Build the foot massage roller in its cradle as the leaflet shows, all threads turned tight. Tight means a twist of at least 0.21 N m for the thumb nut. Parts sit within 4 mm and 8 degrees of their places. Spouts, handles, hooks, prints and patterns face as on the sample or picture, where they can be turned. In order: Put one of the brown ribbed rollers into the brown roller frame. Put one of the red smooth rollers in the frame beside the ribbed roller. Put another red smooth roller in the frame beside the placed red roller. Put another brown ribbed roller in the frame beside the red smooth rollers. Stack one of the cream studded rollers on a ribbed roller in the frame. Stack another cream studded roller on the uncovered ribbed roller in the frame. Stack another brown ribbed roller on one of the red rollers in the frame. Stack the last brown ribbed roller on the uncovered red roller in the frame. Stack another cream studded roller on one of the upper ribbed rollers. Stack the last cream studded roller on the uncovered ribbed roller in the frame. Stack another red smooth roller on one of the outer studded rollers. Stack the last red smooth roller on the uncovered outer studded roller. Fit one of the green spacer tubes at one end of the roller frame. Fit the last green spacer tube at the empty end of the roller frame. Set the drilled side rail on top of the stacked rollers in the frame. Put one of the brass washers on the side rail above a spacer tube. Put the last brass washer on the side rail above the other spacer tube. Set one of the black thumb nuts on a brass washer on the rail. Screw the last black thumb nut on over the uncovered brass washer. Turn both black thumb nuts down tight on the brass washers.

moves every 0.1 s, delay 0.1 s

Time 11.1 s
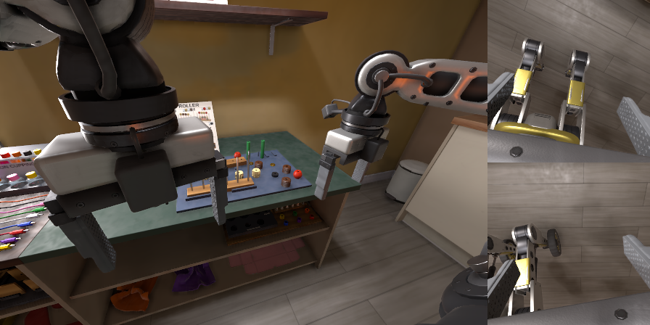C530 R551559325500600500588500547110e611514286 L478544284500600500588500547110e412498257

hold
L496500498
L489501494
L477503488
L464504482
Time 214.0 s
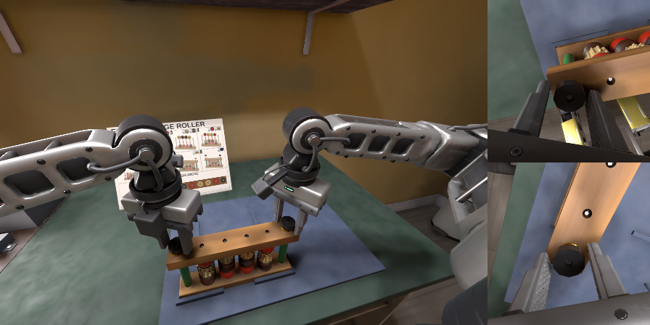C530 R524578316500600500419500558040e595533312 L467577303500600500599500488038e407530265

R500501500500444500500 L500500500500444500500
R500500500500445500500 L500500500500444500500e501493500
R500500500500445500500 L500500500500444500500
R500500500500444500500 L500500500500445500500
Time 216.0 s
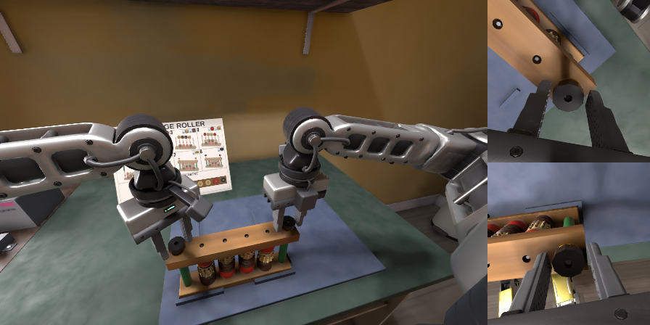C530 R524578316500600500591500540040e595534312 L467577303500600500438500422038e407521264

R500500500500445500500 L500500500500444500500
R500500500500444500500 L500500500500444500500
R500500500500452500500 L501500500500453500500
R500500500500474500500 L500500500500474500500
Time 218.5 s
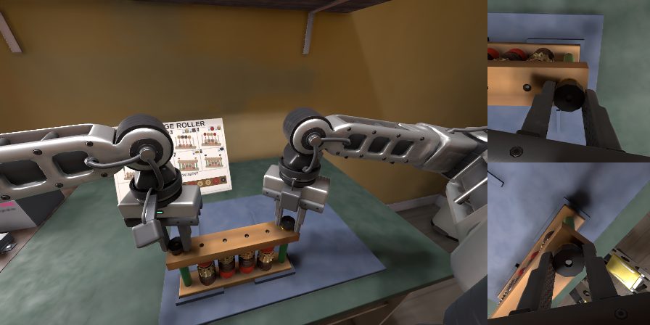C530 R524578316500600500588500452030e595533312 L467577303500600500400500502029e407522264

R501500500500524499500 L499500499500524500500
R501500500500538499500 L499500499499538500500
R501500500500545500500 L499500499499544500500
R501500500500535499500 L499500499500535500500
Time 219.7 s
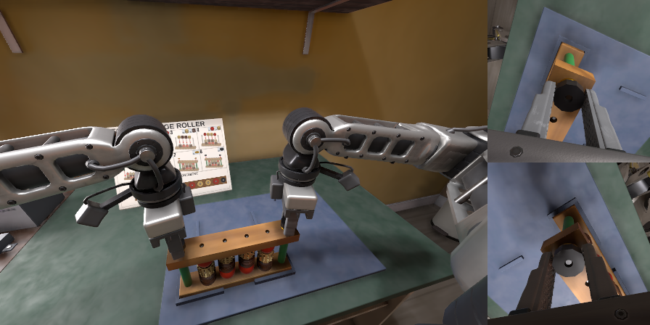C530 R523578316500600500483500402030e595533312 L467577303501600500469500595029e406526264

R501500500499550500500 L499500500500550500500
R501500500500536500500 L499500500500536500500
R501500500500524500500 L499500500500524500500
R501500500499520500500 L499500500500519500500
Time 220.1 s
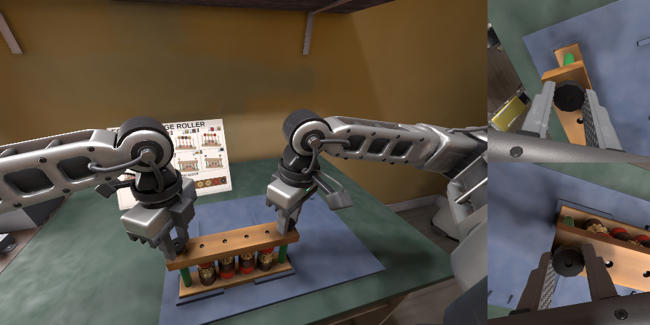C530 R524579316500600501423500436030e595534312 L467578303500600500537500593029e407528265

R501500500499519500500 L499500500500518500500
R501500500499518500500 L499500500500519500500
R501500500500518500500e500496500 L499500500500519500500e499501499
R501500500500518500500 L499500500501519500500
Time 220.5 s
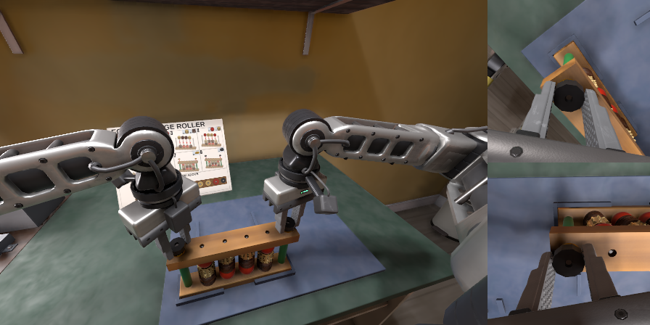C530 R524579316500600500408500460030e595534312 L467578303500600499561500579029e407529265

R501500500499519500500 L499500500501519500500
R501500500499519500500 L499500500500520500500
R500500500500495500500 L500500500500496500500
hold
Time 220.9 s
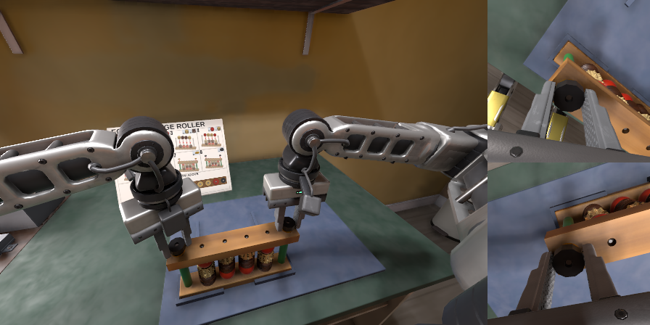C530 R524579316500600500401500487030e595533312 L467578303500600500580500560029e407529265

hold
hold
L500500500500498500490
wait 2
R500500500500506500500
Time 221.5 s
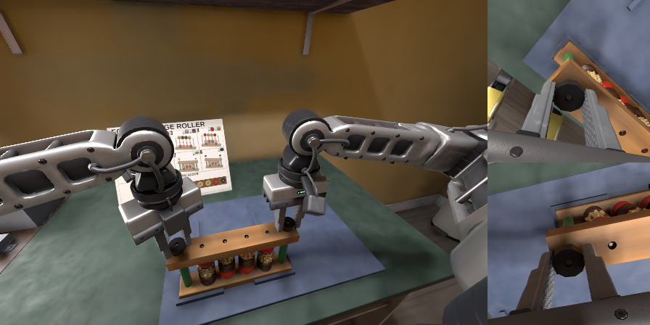C530 R524579316500600500403500476030e595533312 L467578303500600500574500567029e407529265

R500500500500526500500
R500500500500544500500
R500500500500552500500
R500500500500553500500
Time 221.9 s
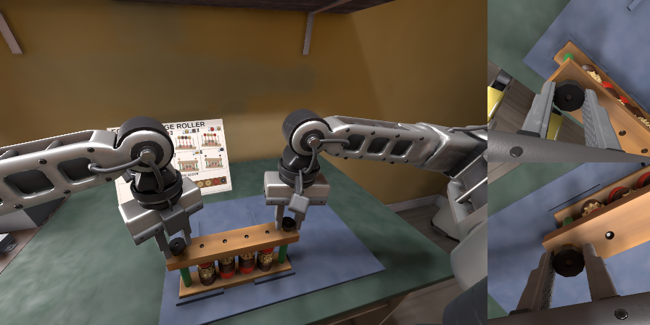C530 R524579316500600500401500511030e595533312 L467578303500600500574500567029e407529265

R500500500500553500500e501497499
R500500500500550500490
R500500500500493500500 L500500500500500500500
R500500500500474500500
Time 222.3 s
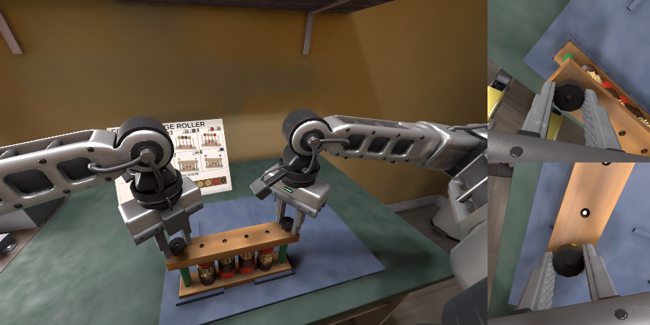C530 R524579316500600500434500575030e595533312 L467578303500600500574500568029e407529265

hold
hold
hold
R500500500500505500500 L500500500500506500500
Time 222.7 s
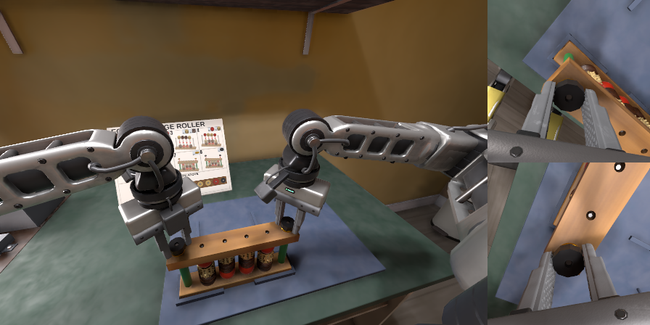C530 R524579316500600500420500560029e595533312 L467578303500600500574500568029e407529265

R500500500500510500500 L500500500500511500500
R500500500500509500500 L500500500500510500500
hold
L500500500500503500500
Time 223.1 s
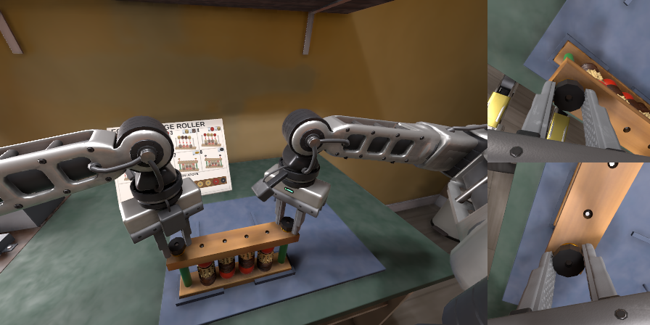C530 R524579316500600500424500565029e595533312 L467578303500600500579500561029e407529265

hold
R500500500500502500531 L500500500500502500531
hold
R500500500500502500500
hold
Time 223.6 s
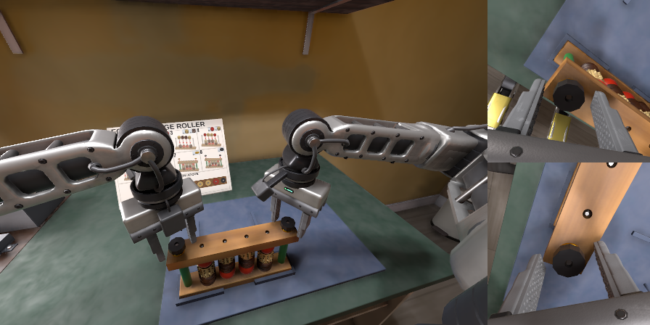C530 R524579316500600500425500566060e595533312 L467578303500600500580500560060e407529265

R500499500 L500499500
R500492500 L500493500
R501484500 L499484500500499500500
R505472501 L494472498
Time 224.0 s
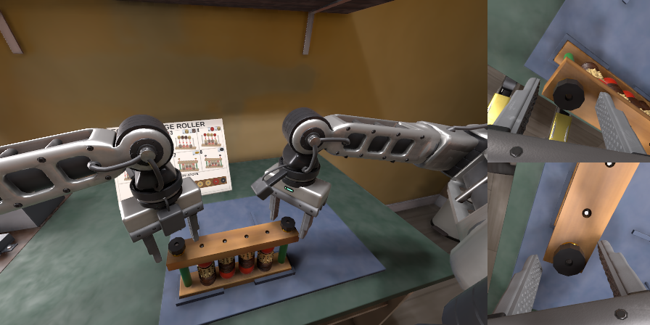C530 R524577316500600500426500567060e595532312 L467576303500600500581500559060e407528265

R512464503 L487463497
R524464506 L476464494
R533471507 L468471493e480477478
R529480506 L472480494e482480479
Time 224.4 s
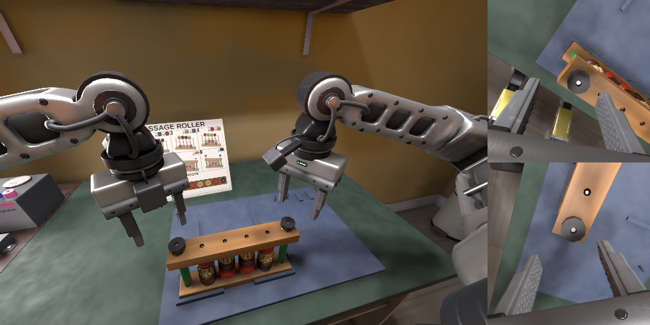C530 R531562318500600501426499567060e601530307 L460561301500600500580500560060e401519259

R519488504 L482487495e490488487
R509494503 L491495498e496497495
hold
L500500500
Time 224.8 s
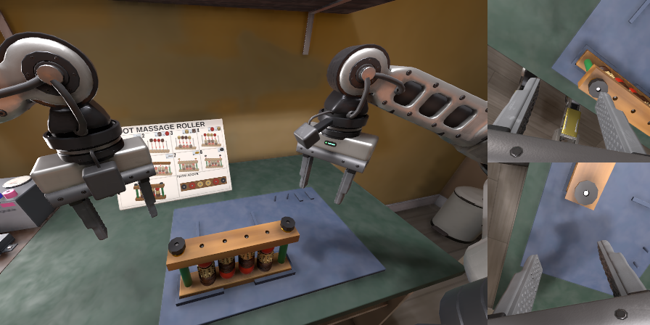C530 R538557319500600500426500567060e603530304 L453556300500600500580500560060e398516255

hold
hold
L500500500
hold
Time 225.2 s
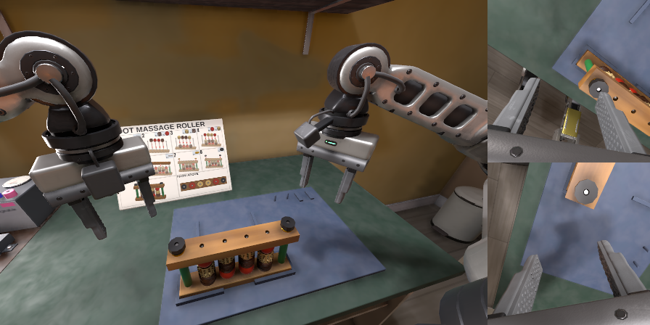C530 R538557319500600500426500567060e603530304 L453556300500600500580500560060e398516255

hold
hold
hold
hold
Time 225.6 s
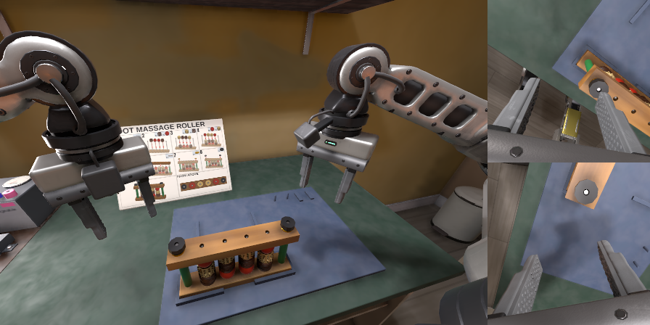C530 R538557319500600500426500567060e603530304 L453556300500600500580500560060e398516255

done
